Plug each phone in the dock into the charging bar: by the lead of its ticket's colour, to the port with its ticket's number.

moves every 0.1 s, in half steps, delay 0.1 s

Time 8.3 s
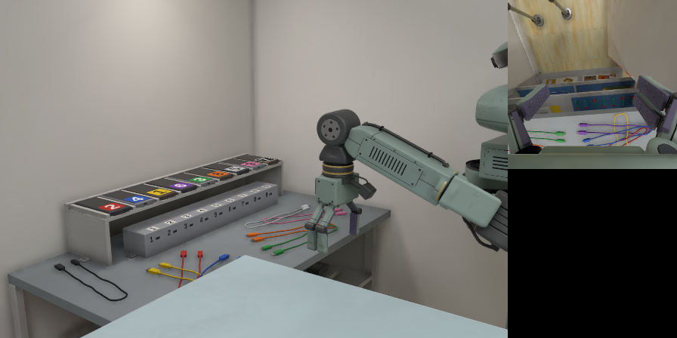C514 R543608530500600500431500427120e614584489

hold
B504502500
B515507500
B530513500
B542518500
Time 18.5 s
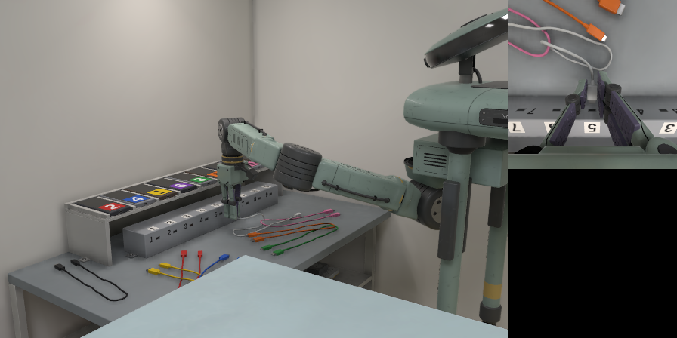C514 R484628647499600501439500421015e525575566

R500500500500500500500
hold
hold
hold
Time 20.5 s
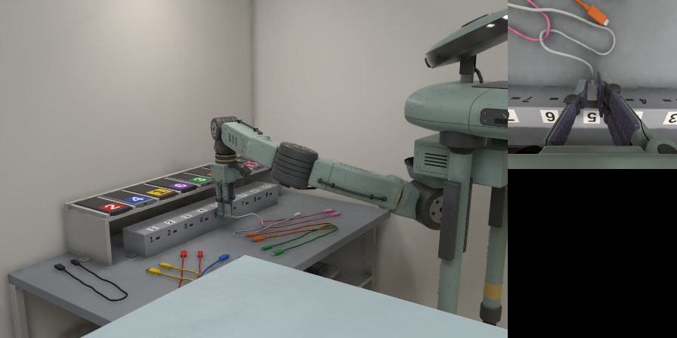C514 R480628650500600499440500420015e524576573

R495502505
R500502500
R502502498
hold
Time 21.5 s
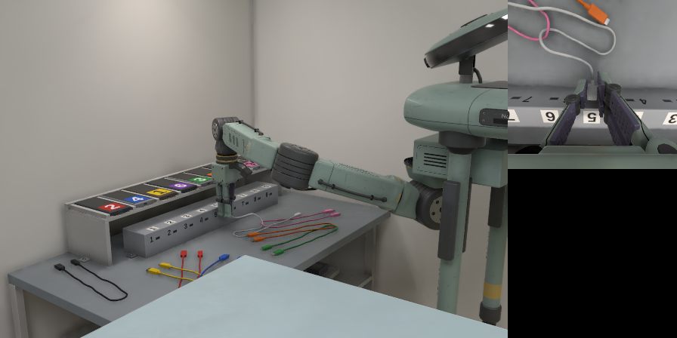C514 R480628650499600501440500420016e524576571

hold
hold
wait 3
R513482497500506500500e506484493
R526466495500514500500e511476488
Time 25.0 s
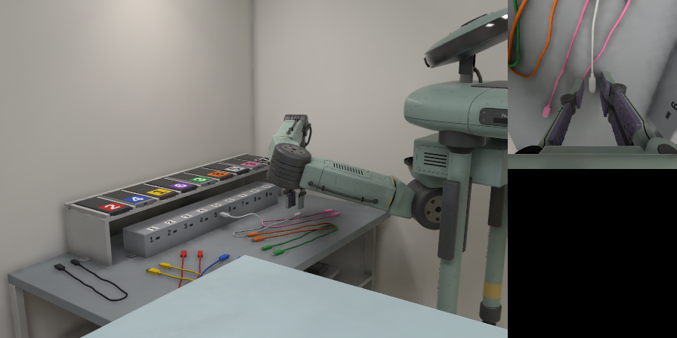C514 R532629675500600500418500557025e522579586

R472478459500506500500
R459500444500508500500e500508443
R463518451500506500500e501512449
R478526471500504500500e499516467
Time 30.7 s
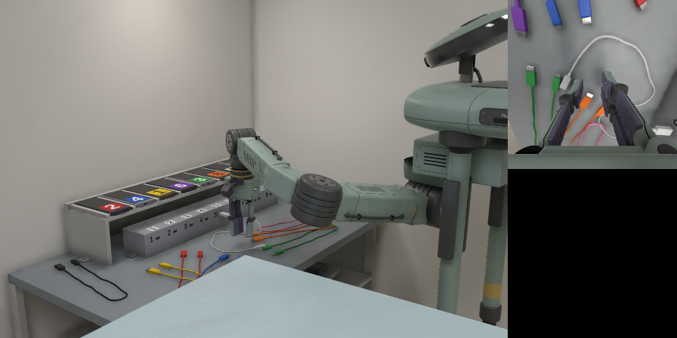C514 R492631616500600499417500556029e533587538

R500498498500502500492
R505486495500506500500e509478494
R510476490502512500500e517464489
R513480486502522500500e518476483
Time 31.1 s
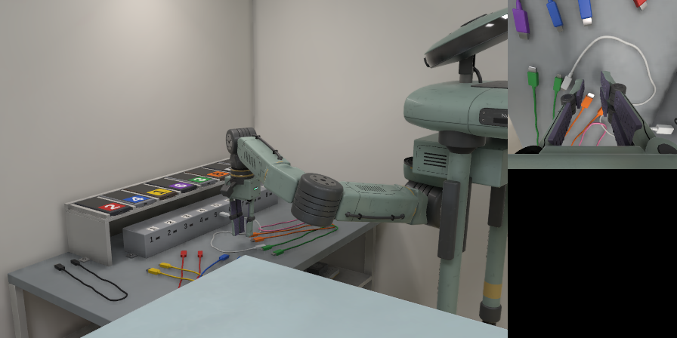C514 R492630616500600499418500557021e534585537

R514492484500532500500e512496484
R516498485500534500500e510506484
R516500485500534500500
R516504485500534498500
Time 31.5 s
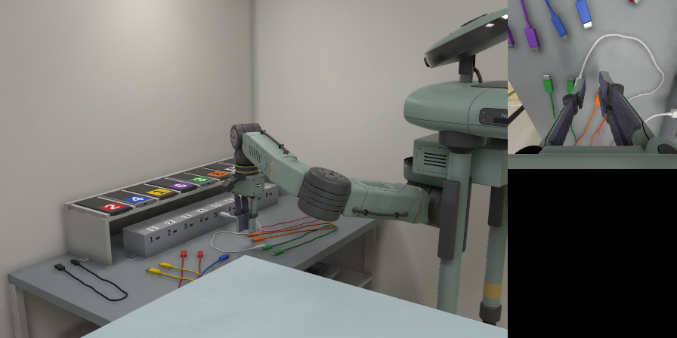C514 R496627612500600500432500573021e537583534

R515506487500534498500e507510487
R513514488500528500500e514494484
R510520490500522500500e515482489
R503514495e509486494
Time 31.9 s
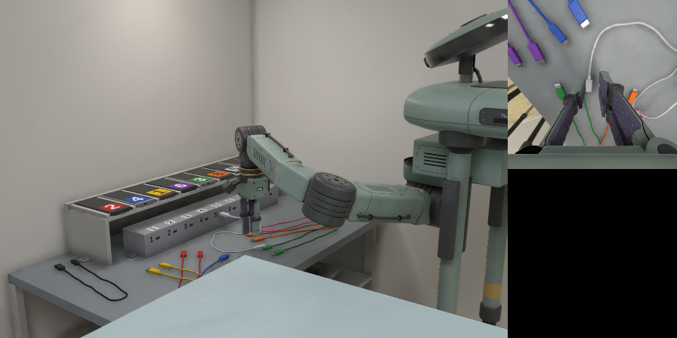C514 R499629609500600500452500588021e539584530

R500504498500502500500
hold
hold
R500520500
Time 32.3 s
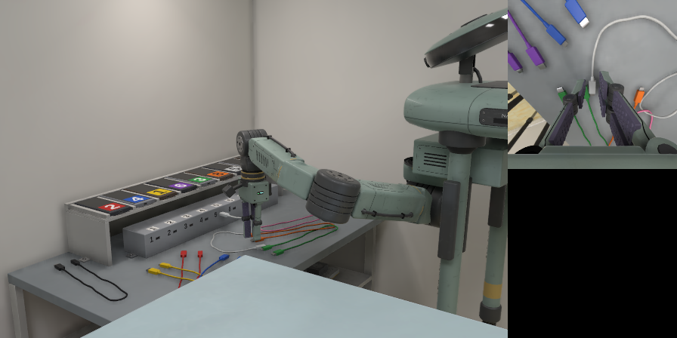C514 R499630609500600500456500590021e541582529

R500538500
R500538500
R502526502
R507514504
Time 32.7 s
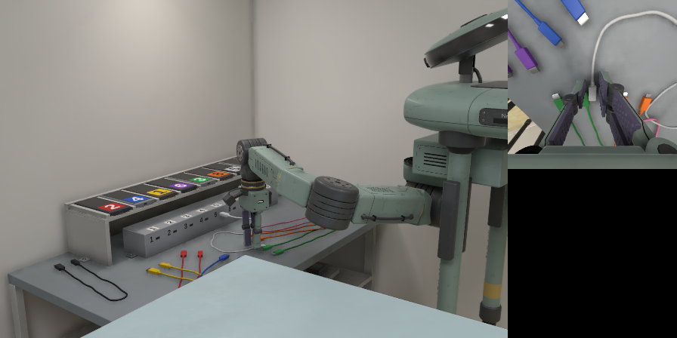C514 R499637609500600500456500590020e540586529

R513506507
R509500504
hold
hold
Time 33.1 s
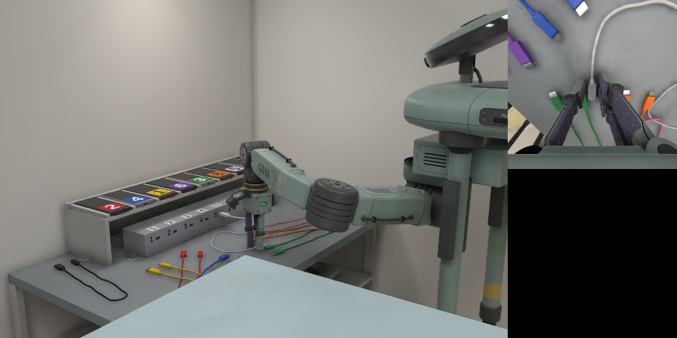C514 R501638610500600500456500590020e540587528

hold
hold
R500498500500500500479
hold
hold
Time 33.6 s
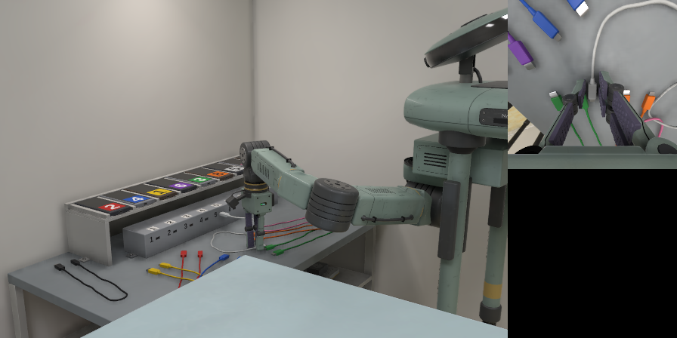C514 R501638610500600500456500590020e540587528

hold
hold
hold
hold
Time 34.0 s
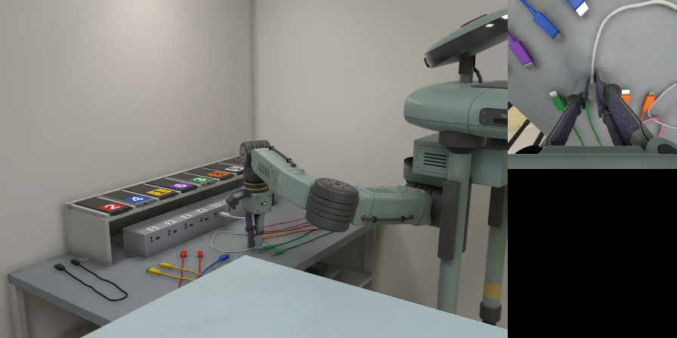C514 R501638610500600500456500590012e540587528

hold
hold
R500472500e503478505
R501444504500496500500e502464511
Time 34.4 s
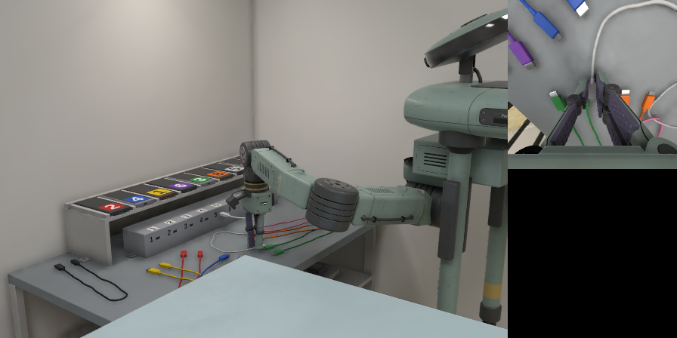C514 R501637610500600500456500590012e540587528

R507430514500482500500e501458516
R515436528500468500500e497454526
R523450546498464500500e491456535
R530466560500464500500e485462542
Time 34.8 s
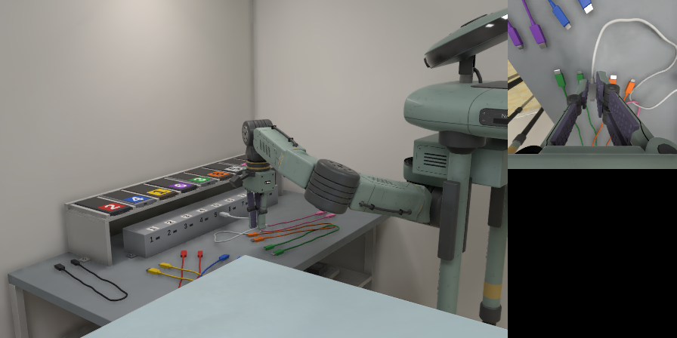C514 R504622616500600500439500579012e540575534

R533476564500464500500e487464542
R533478564500464498500e488464545
R533478564502464498500e484476546
R533478566502464500500e475494550
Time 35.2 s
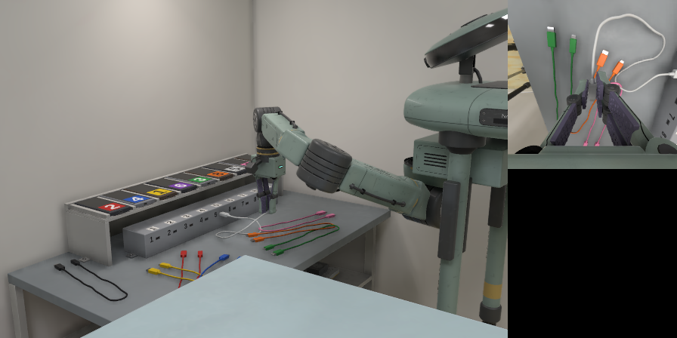C514 R511617628500600500422501563012e537569541

R535478567500464500500e477492552
R535478567500462500500e478494557
R533478564500462500500e478498557
R533478564502464498500e484490558
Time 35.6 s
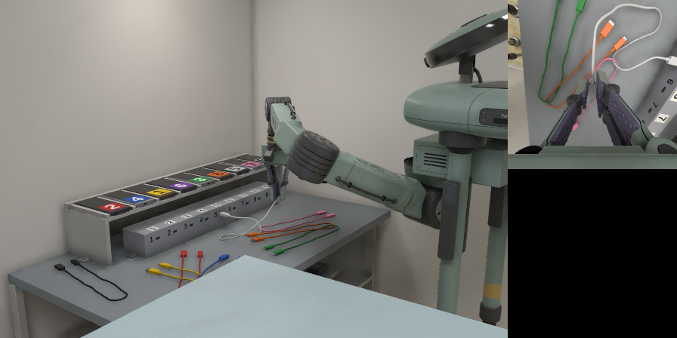C514 R519612643500600500408500538012e533567553

R533478564502464500500e483496560
R535478567500464500500e486494565
R535480567500464500500e490490565
R533478566502462500500e490498567
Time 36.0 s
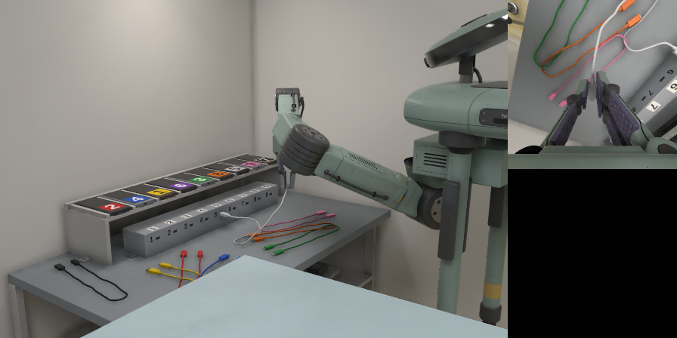C514 R527607659500600500400500508012e528565571

R531476566502464500500
R529478566500464500500
R522476568500464500500e501494572
R510478570502464500500e499504573
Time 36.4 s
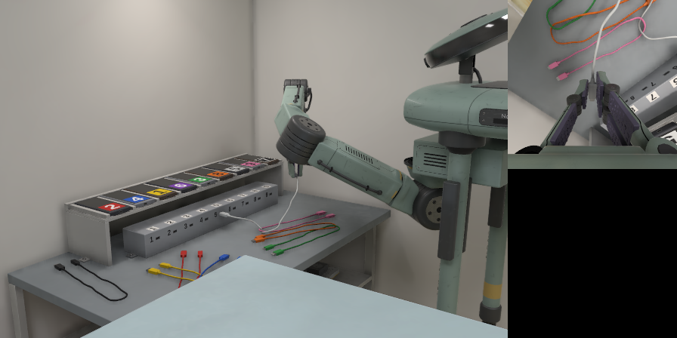C514 R533603672500600500401500483012e528563582

R490484567502464500500e506496567
R471488559502464500500e510490557
R448498540502462500500e507498536
R431510518502464500500e501504516
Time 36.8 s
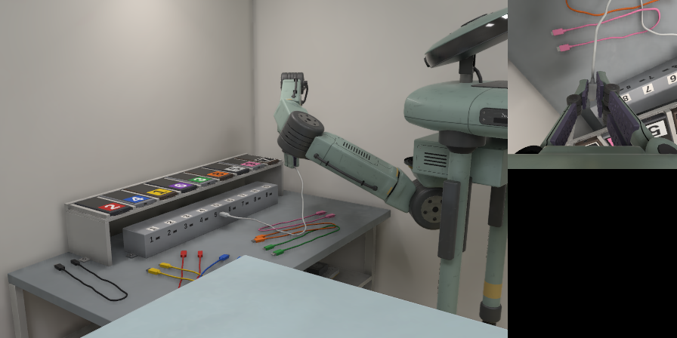C514 R527599686500600500411500454012e530562599

R424516502502464500500
R421516495502464502500
R422516493500464502500
R426518494500464502500
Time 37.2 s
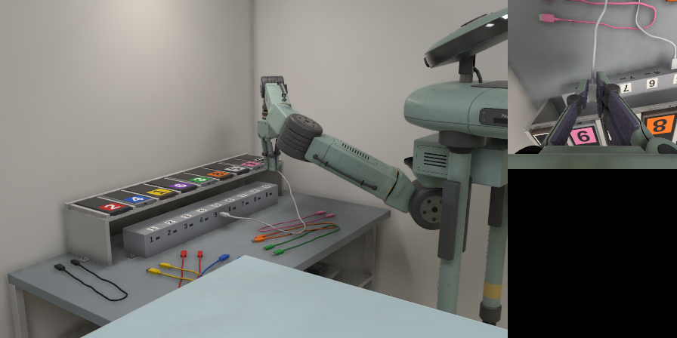C514 R513602686500600501425501434012e529564600

R436518505500470502500
R448518515500478502500e502508527
R470510514e504502519
R491502504e501500504
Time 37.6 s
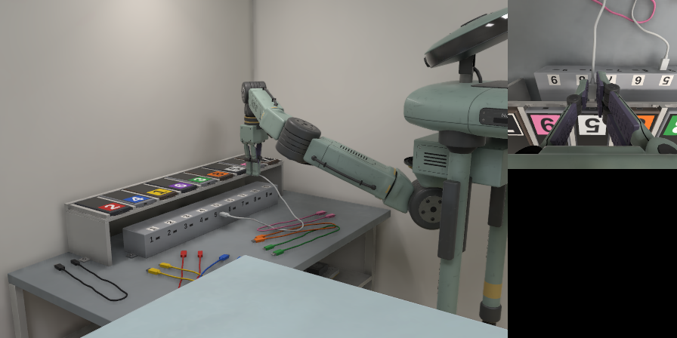C514 R500606688500600500440500420012e529567604

Re500500498
hold
R500500502
R494500507500498500500
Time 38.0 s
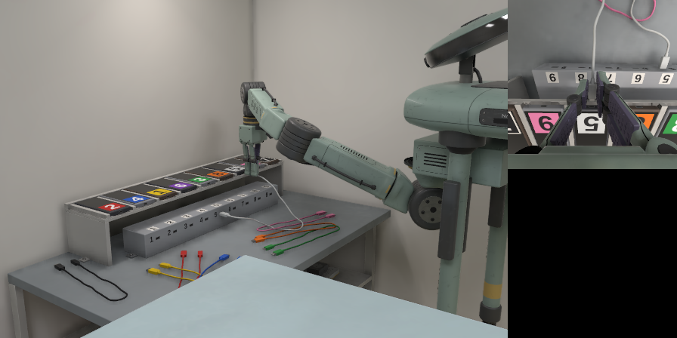C514 R499606688499600501440500420012e529567605

R490500510
R488500510
R490500508
R490500508
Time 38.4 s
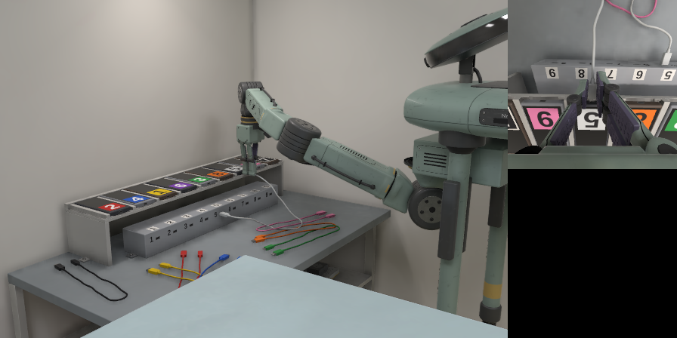C514 R497606690499600501440500420012e529567608

R490500508
R488502510
R485502511
hold
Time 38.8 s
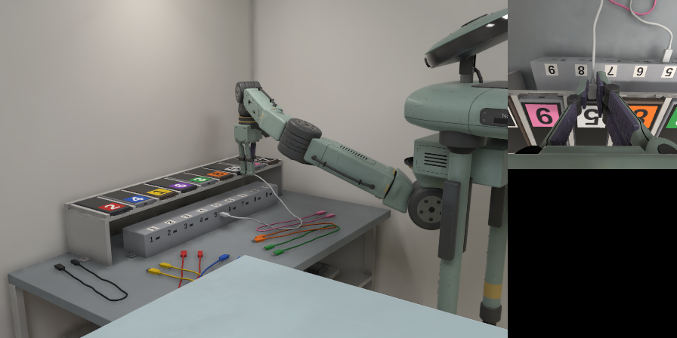C514 R496606691500600500440500420012e530568611

hold
R498502502
R503502497
R505502495
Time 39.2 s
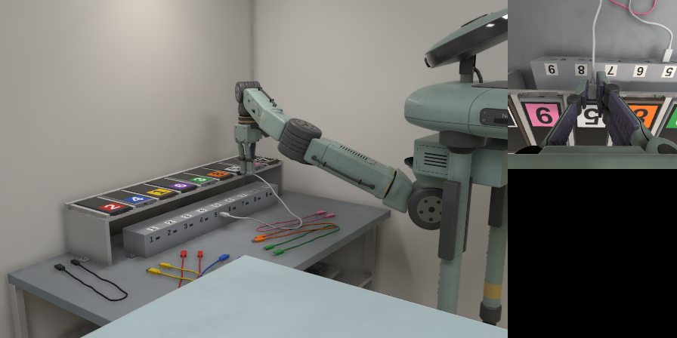C514 R496606691499600501440500420012e530568610

hold
hold
hold
R502500500500500498510
hold
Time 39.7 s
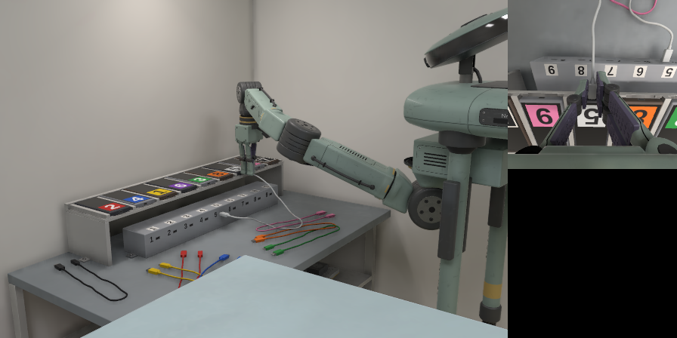C514 R496606691498600501440500420012e529568609

hold
hold
hold
hold
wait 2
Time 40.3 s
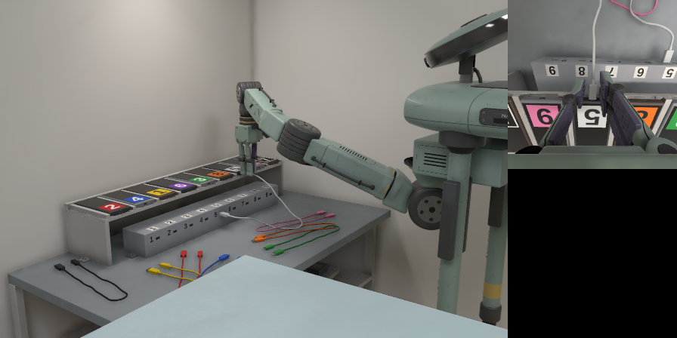C514 R496606691499600501440500420022e529568609

R509482494500506500507
R521466488500516500500e507476485
R532468486500526500500
R537480488500534500500
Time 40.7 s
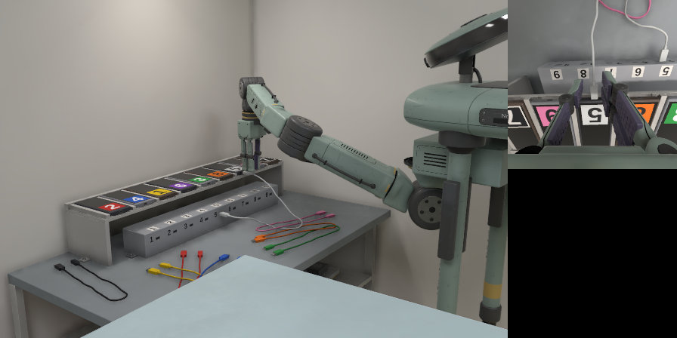C514 R501601689499600501432500427029e530565606

R541492492498538500500
R542498493498538500500
R542506493500538500500
R540512494500538498500e496502481
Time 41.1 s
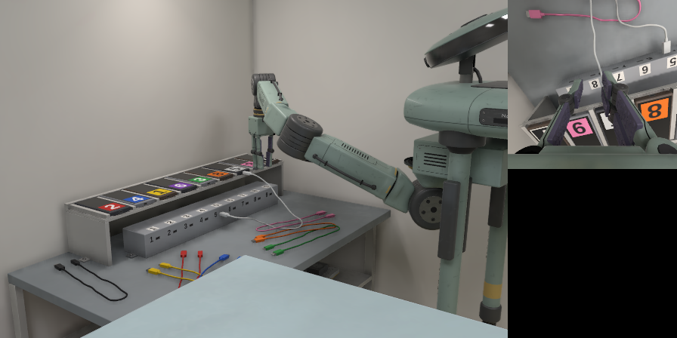C514 R510600687499600501414500450029e529565602

R538518494498538498500
R538522496498538500500
R538524496500538500500
R538524496500538498500
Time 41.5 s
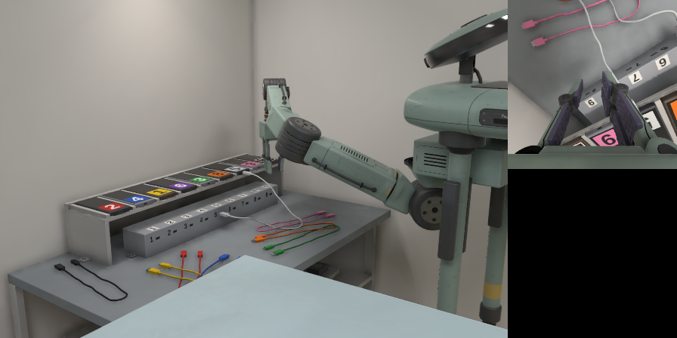C514 R517604686499600501404500474029e528566599

R536524495500536498500e492512490
R536524495500536500500
R536524493500538500500
R536524493500538500500
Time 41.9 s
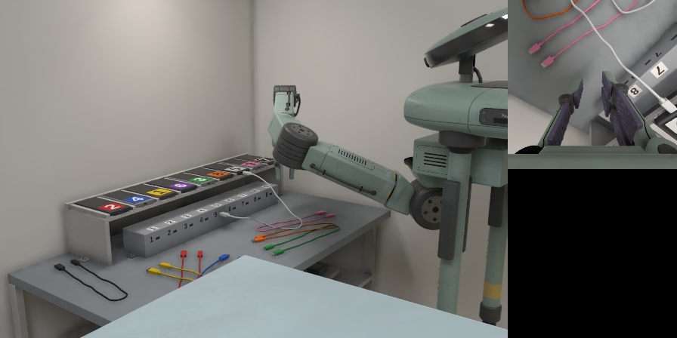C514 R526610685500600501400500506029e526570596

R536526495498538500500
R538524496498538500500e494514499
R538524496500538498500e495512497
R536524493500538498500
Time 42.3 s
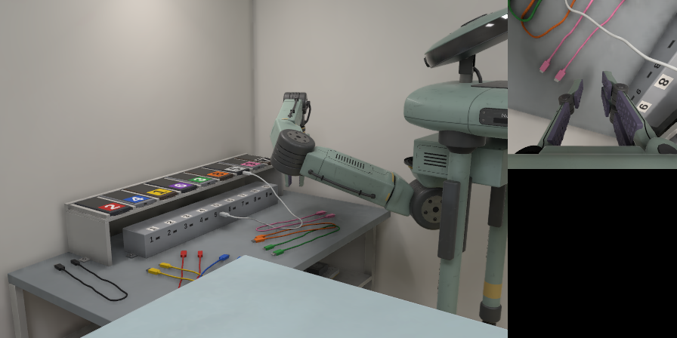C514 R534615684500600501405500531029e524573596

R536526493500538500500
R536526495500538500500
R536524495498538500500
R536524495498538500500e497514505
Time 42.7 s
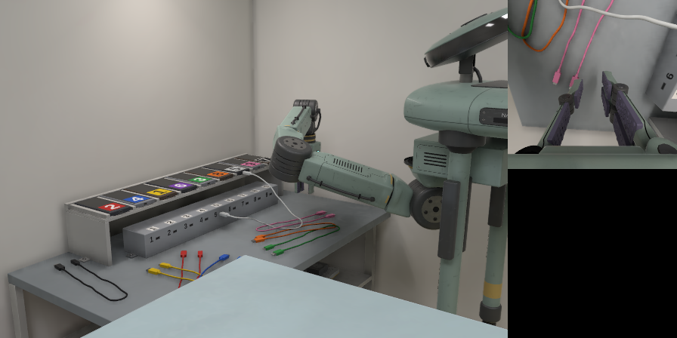C514 R542621682500600500420500560029e523578596

R536526495500538500500e497514503
R534528495500536500500e495518503
R528532496500530500500e495522505
R519534498500524500500e495520503
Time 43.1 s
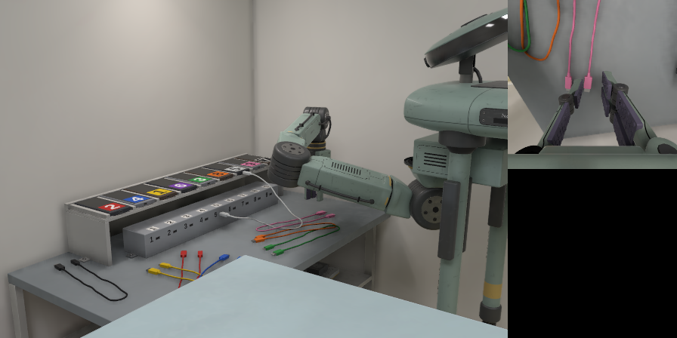C514 R549626681500600500437500577029e522581596

R511524498500514500500
hold
hold
hold
R500518500
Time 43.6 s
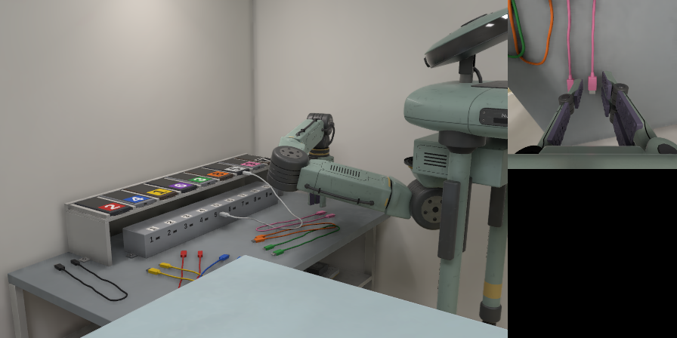C514 R551631681500600500444500583029e521584597

R500536500
R500536500
R498526500
R500514500
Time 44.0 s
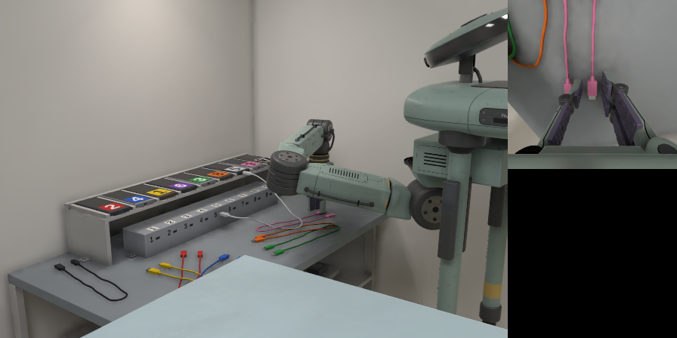C514 R551637681500600500443500582029e521588597

R500504500
hold
R500500500500500498471
hold
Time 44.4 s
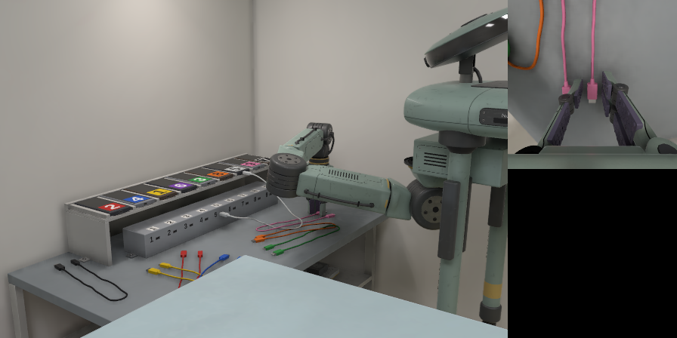C514 R551638681500600500443500582029e520588597

R500500500500500500500
hold
hold
hold
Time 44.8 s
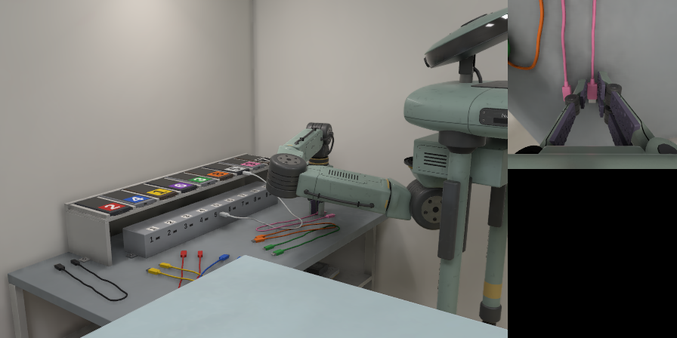C514 R551638681500600500443500582016e520588597

hold
hold
hold
hold
R498474500e504482501
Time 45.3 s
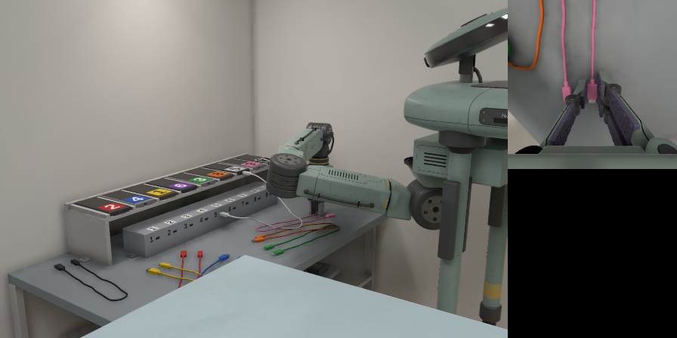C514 R551638681500600500443500582015e520588597

R498450502500496500500e507468504
R495452503500482500500
R493468503500470500500
R491480504500466500500
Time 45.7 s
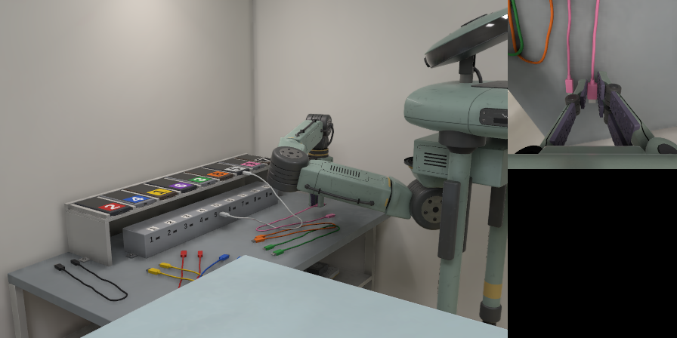C514 R550630681500600500438500579015e521583597

R488482508500464500500
R488484510500464500500e506480501
R484486509500462500500e506480501
R482488508500464500500e504486501
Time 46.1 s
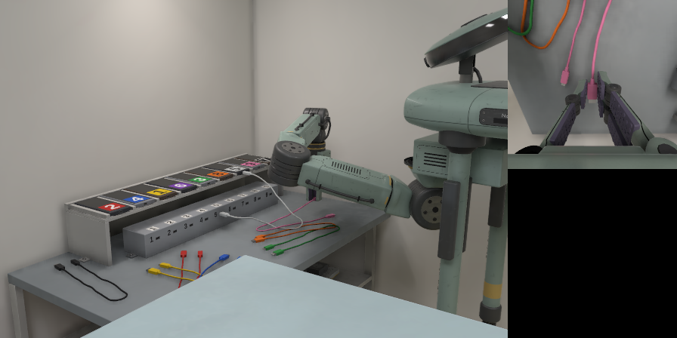C514 R548626683500600500420500560015e523580597

R481492512500464500500e503488503
R481496512500464500500e503490503
R479496512500464500500e503490503
R479498512502464500500e503492503
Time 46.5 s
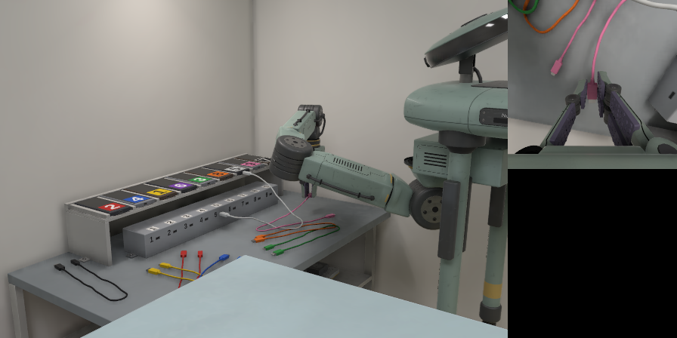C514 R543624685500600500405500532015e524576598

R481500512502466500500e503492503
R481500510500466500500
R479498512500464500500
R479500512502464500500
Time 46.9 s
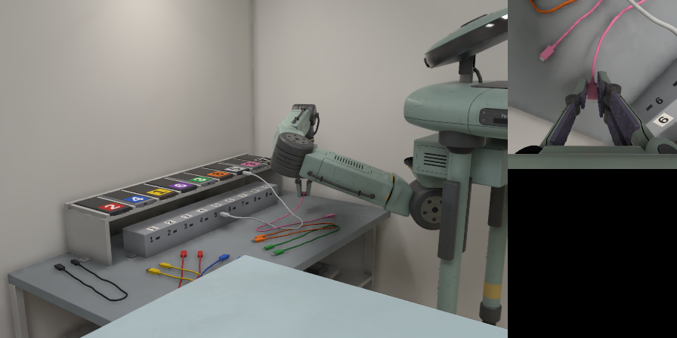C514 R539624688500600501400500505015e524575599

R479500512502464500500
R479500512500464500500e505490507
R479502512500464500500e506488509
R479502512500464500500
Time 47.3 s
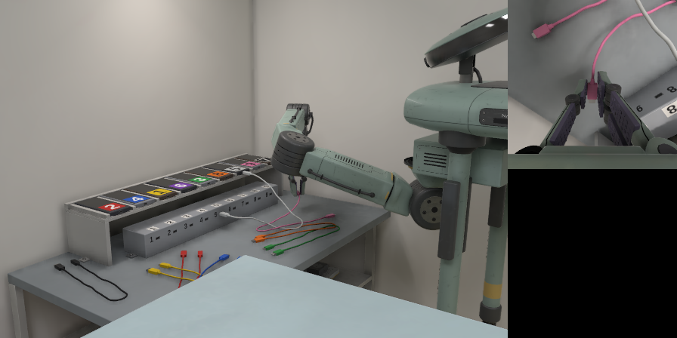C514 R534624691500600501403500478015e525573601

R479502512500464500500
R479502512502464502500
R481502512502464502500
R481504512500464500500e504494509
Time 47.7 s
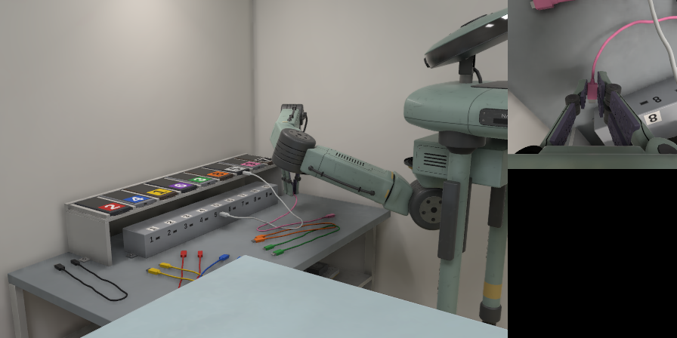C514 R530624693499600501411500455015e526573602

R481506512500464500500e506492511
R481506512500464500500e504496511
R481508512500464500500e504498511
R481512514502470500500
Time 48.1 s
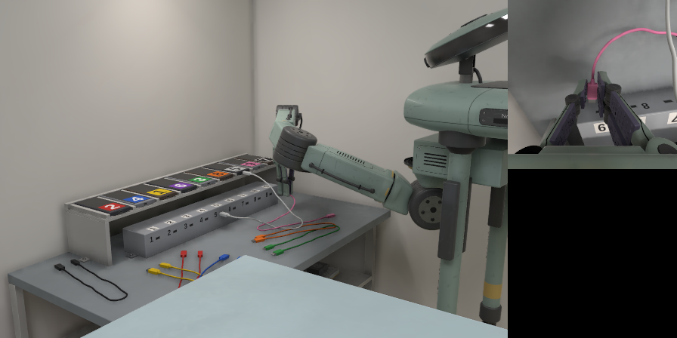C514 R526625696499600501427500432015e527572605

R481514514502478502500
R488510508
R495504503500496500500
hold
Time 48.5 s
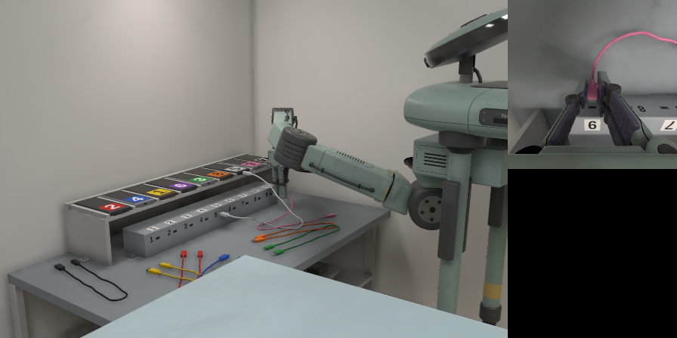C514 R522628698498600501439500421015e527573607

hold
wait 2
R495498503
R488498508500498500500
R488500510
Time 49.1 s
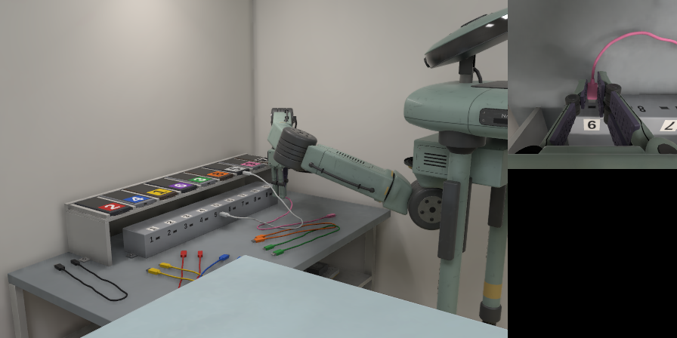C514 R522628699499600501440500420015e527573608

R490502508
R490500510
R488500510
R485500511
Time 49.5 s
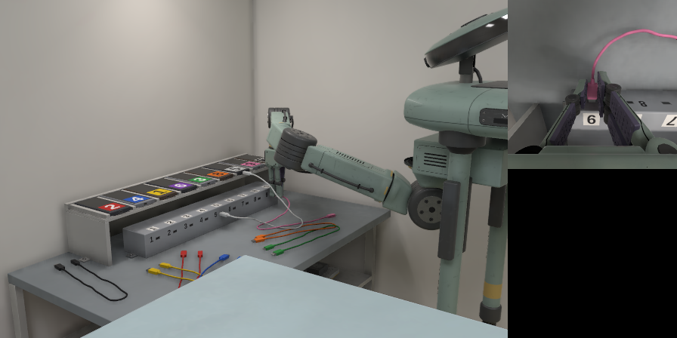C514 R519628701499600501440500420015e527574611

R483500513
R483500511
R488500508
R495500503
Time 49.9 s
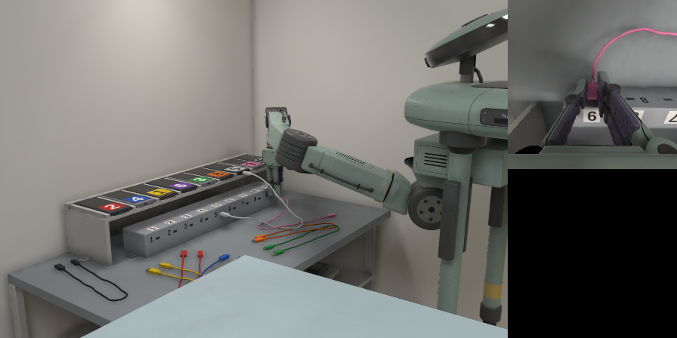C514 R518628701500600500440500420015e528575612

R502500498
R503500497
hold
hold
